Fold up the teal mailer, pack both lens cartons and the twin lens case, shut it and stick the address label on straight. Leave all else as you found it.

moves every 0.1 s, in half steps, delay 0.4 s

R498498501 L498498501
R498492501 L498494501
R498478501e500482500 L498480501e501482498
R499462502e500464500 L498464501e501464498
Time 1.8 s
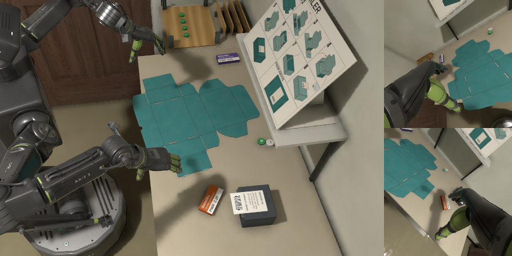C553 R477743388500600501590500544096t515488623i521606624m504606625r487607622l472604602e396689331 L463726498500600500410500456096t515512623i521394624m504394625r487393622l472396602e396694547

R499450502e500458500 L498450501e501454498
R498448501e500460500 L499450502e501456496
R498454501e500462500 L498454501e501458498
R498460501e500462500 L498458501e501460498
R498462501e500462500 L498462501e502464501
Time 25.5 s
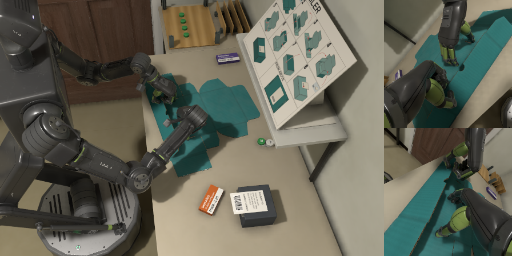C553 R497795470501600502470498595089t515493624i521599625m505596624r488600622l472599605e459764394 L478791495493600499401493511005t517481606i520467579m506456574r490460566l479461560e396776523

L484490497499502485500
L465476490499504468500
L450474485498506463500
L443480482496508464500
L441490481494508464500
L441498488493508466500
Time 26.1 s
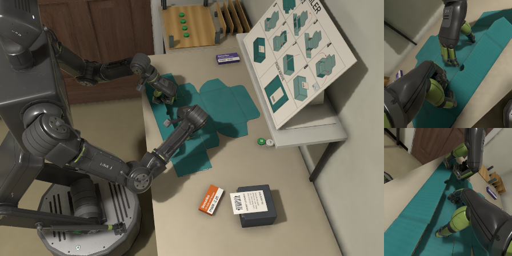C553 R497795470501600502470498595089t516493624i521599625m505596623r488600622l472599605e459764394 L476789494501600499401501512004t517481606i520467579m506456574r490460566l479461560e389778524

L452500521495512477500
L464498559497514490500
L471502581498514495500
L473510584497512497500
L482518570
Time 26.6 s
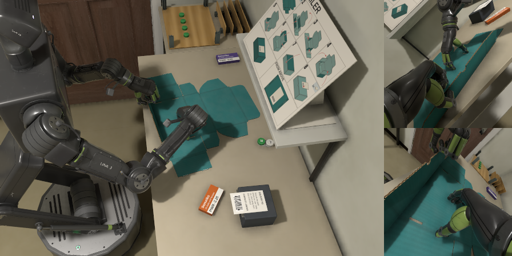C553 R497795470501600502470498595089t515493624i521599625m505596624r488600622l472599605e459764394 L461785490533594493408534518004t516481606i520467579m506456574r490460566l479461560e359779530

L493522549500502500500
L502518524
hold
hold
hold
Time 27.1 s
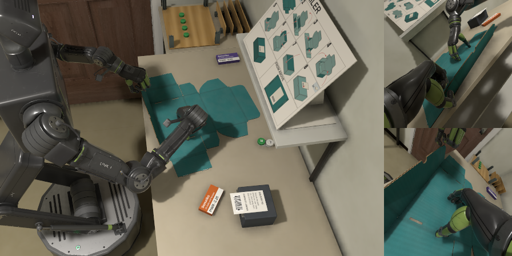C553 R497795470501600502470498595089t515493624i521599625m505595624r488600622l472599605e459764393 L454787509536593489411538527004t516481606i520467579m506456574r490460566l479461560e346762549

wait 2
L506502500
L506504500
hold
Li500501500
hold
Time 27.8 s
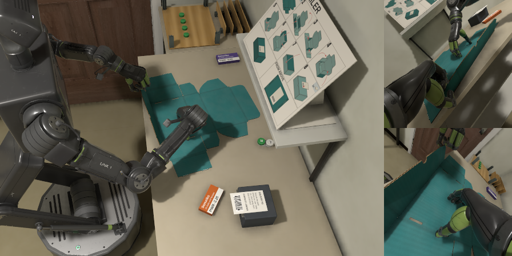C553 R497795470501600502470498595089t515493624i521599625m505595624r488600622l472599605e459764394 L454789511536593489411538527004t516481606i520467579m506456574r490460566l479461560e345762550

hold
L506500500500502500500
L518500504500508500500
L530500511500516500500
L536496513500522500500
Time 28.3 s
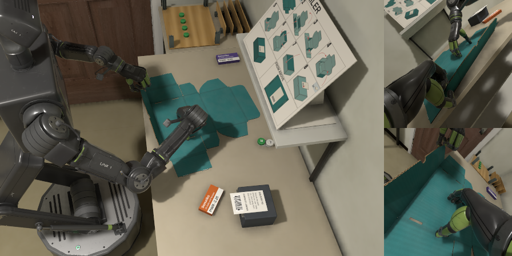C553 R497795470501600502470498595089t515493624i521599625m505595624r488600622l472599605e459764394 L454789511536593489411538527004t516481606i519468578m506456574r490460566l479461560e346762550

L539492510500522500500
L541490504500524500500
L540488495500526500500
L540488489500528500500
L539490480500530500500
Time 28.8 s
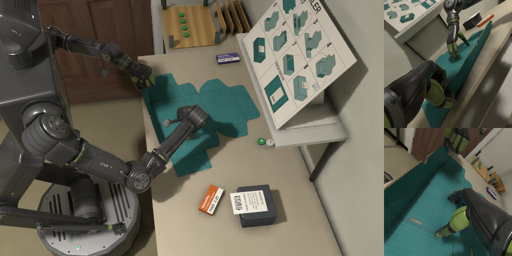C553 R497795470501600502470498595089t515493624i521599625m505595624r488600622l472599605e459764394 L460788513534593484416538540004t517481606i519468578m506456574r490460566l479461560e355756558

L535490472500532500500
L532492464500532500500
L525494458500532500500
L520496454500532500500
L513502452499532502500
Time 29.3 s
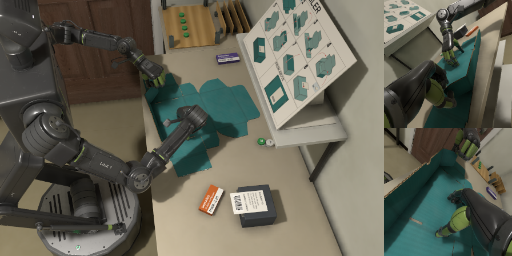C553 R497795470501600502470498595089t515493624i521599625m505595624r488600622l472599605e459764393 L470785509529593476430538561004t517481607i519468578m506456574r490460566l479461560e371754561

L505506451499530502500
L496512452500528500500
L491516454500526500500
L487518459500516500500
L484516467
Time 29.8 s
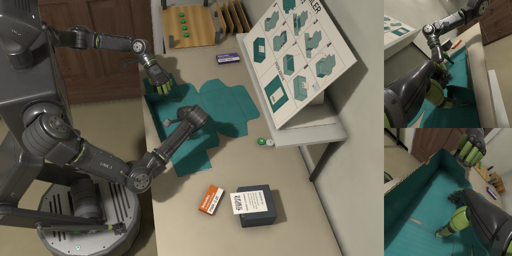C553 R497795470501600502470498595089t515493624i521599625m505595624r488600622l472599605e459764393 L473785496520593468451538579004t516481606i519468578m506456574r490460566l479461560e385757555

L485514476
L489512483
L494506492
L502500501
L515490518
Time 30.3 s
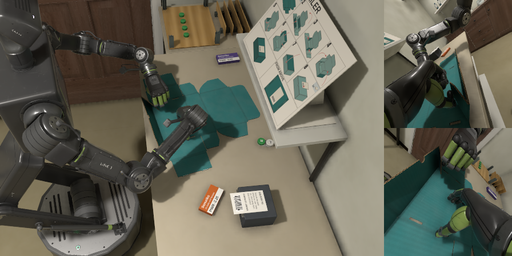C553 R497795470501600502470498595089t515493624i521599625m505596624r488600622l472599605e459764394 L468789486516593466462538584004t516481606i519468578m506456574r490460566l479461560e387761552

L526480535
L524480540499490502500
L515482541499482502500
L511484542500478500500
L509484541500476500500
